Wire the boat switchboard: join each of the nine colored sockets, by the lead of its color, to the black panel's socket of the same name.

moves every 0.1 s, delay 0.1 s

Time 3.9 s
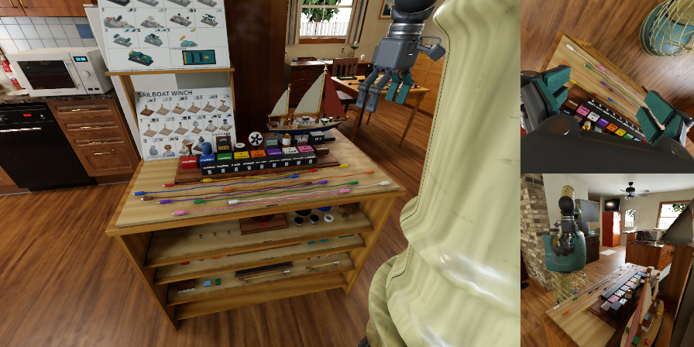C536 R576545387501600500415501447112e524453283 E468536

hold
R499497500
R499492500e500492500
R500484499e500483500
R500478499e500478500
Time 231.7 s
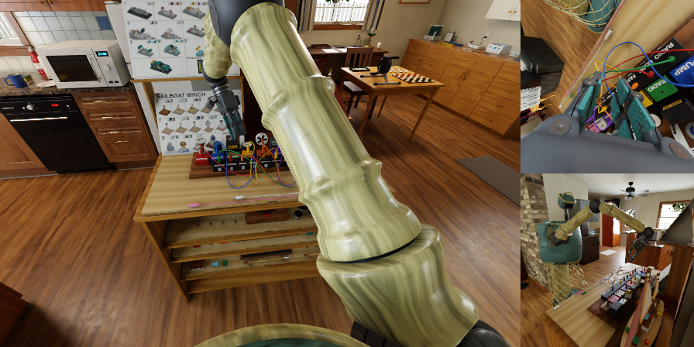C540 R480603436536585461450553569028e497504356 E471539

R533504491490484502500
R533505491490485502500
R533506491491485502505
R534507491491484502500
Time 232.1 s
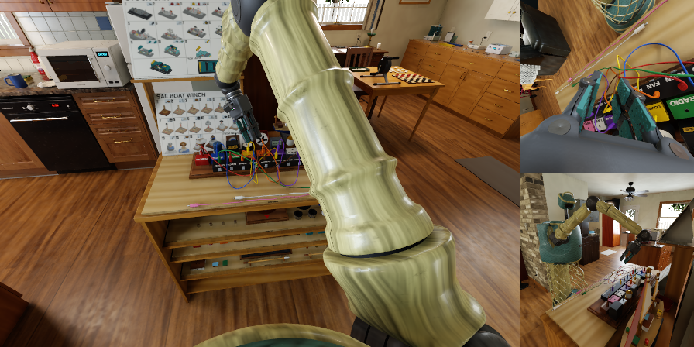C540 R494606432542580458434559547032e505500356 E471539

R535507491491484502503
R534508491491484502500
R534509491491484502503e521495503
R534508491491484501500e522496503
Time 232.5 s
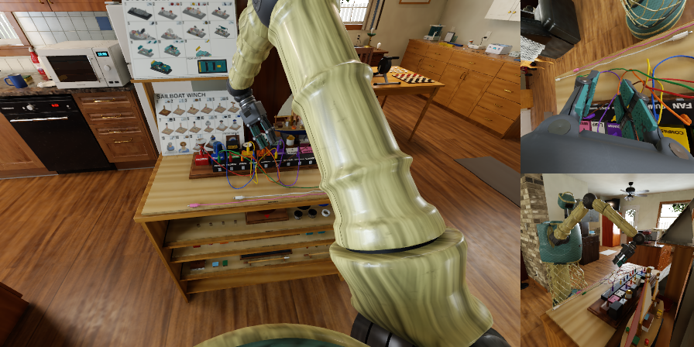C540 R509609429550576459424561521040e514498357 E471539

R535508491491484501500e520496502
R534509491490484502500
R533510491490484502505
R533510491491485502500
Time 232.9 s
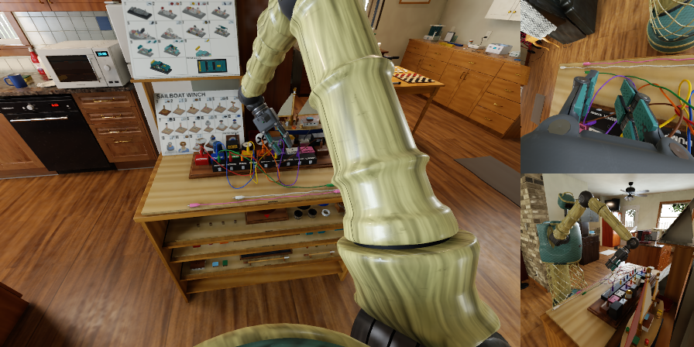C540 R523612425556572460420560497040e520496358 E471539

R532510491491485502500
R531510492491484502500
R530510492491484502500
R530509492491484502500e521497501
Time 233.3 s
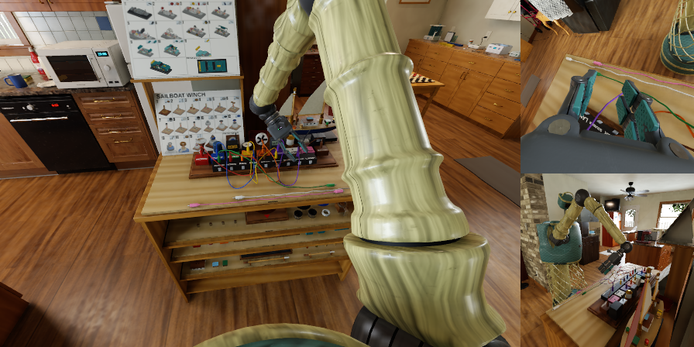C540 R539618421564569465423555467045e530494358 E471539

R529509493491484502503e521498501
R527510493491484502500e519498500
R525510493491484502500
R523509494491484502500
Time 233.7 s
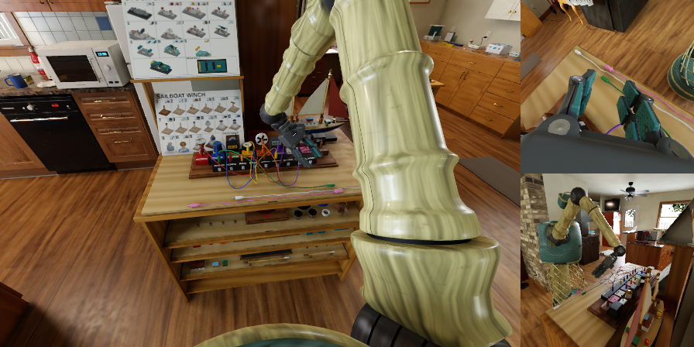C540 R551622418569567471432546442048e539494358 E471539

R522508494491484502500
R521508494491484502500
R520508495491484502500
R517508496491485502500e518500500
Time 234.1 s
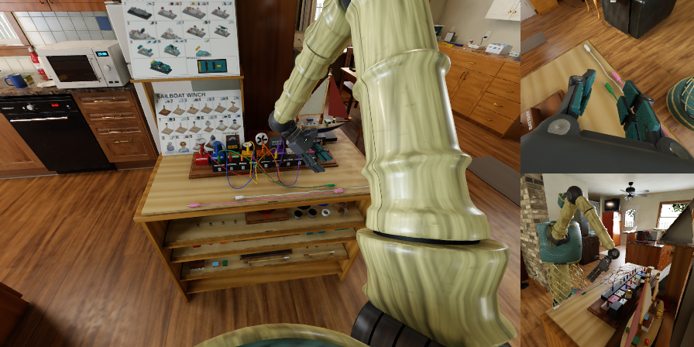C540 R560625416572565478445535424048e543493358 E471539

R515507496491485502500
R513507497491485502500
R512506497492486502500
R508506498494489502500
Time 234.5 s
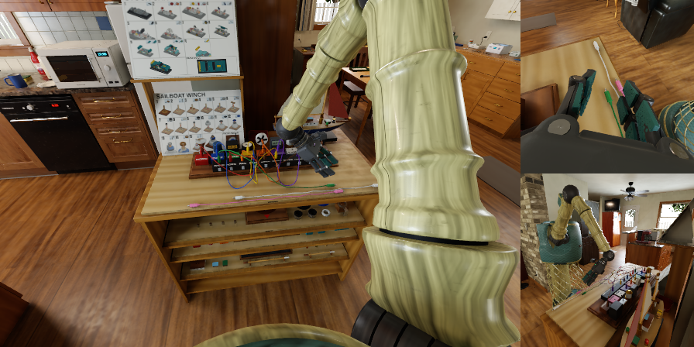C540 R567629415575565487466521408048e551493358 E471539

R506505498496493501500
R504503499498496500500
hold
hold
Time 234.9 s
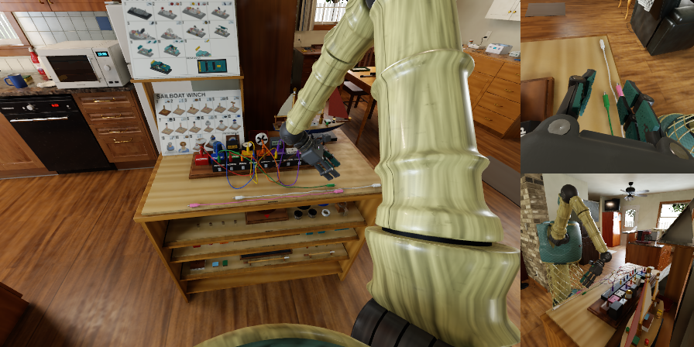C540 R570631414575566491475515404048e553493358 E471539

hold
hold
hold
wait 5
R499502499499498498484
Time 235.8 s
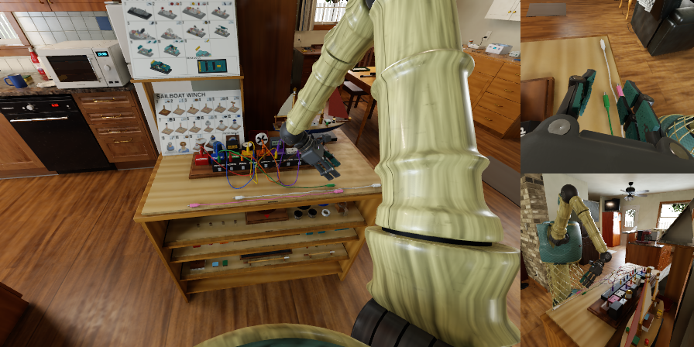C540 R570631414575566491475515405048e553493358 E471539

R498504499498496495469
R497508499496493492500e480509509
R497510499495491490500
R498512498494489489500
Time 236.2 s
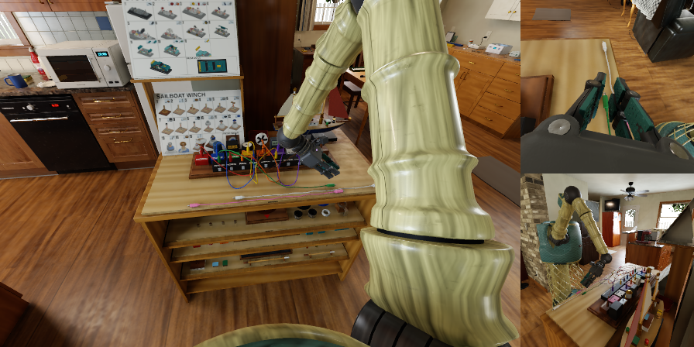C540 R569634414581559494483513402017e544497361 E471539

R497512498494488488500
R496511498494489488500
R496511499495489488500
R498512499496491491500
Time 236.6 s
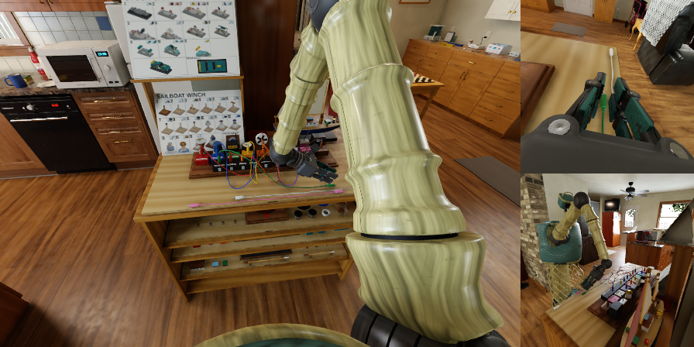C540 R568639413590543503501505400017e528504366 E471539

R499512499496494493500e483516508
R501512499498496496500
R502512500
R501507500
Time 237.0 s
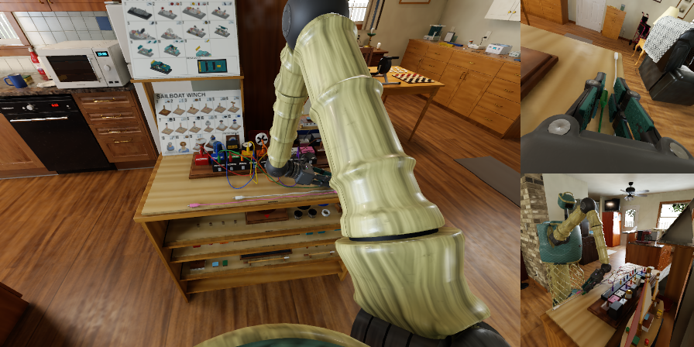C540 R568644413593536510510500401017e522511369 E471539

R500502500500500500500
R500501499
hold
R500501500500500500483
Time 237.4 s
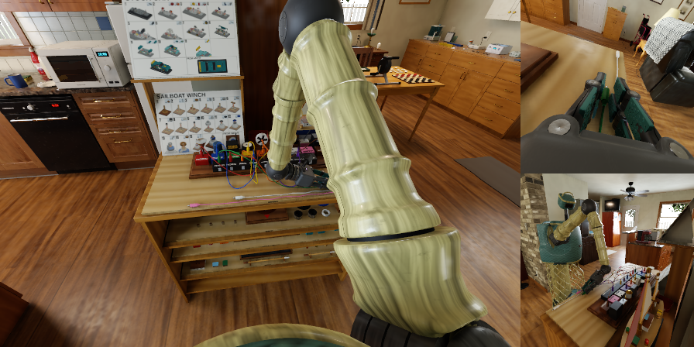C540 R568645413593535510510500401017e522511369 E471539

hold
hold
hold
hold
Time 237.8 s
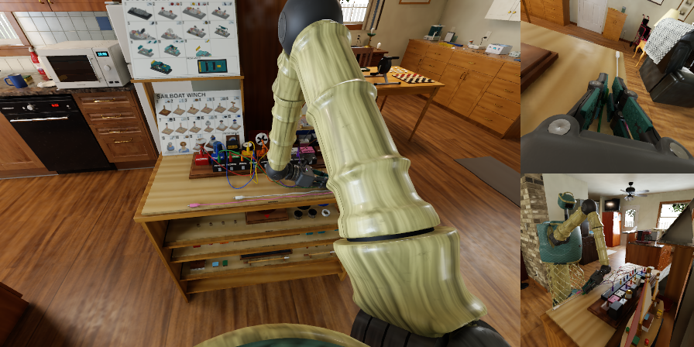C540 R568645413593535510510500401011e522511369 E471539

hold
R499492497501501503500
R497483494501502505500
R492478492502504509500e524471484
R487480492504505513500e532469482
